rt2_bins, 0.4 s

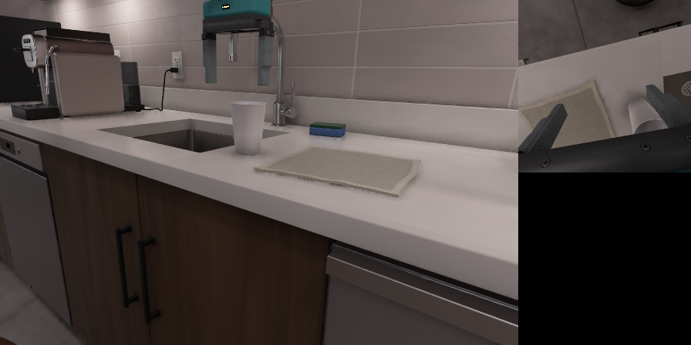R 575 -377 1034, -1 0 -100, 0 100 0, 110. Camera 129 -777 1041, 76 59 -28, 62 -79 2

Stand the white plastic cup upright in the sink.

0 193 164 121 128 128 128 0
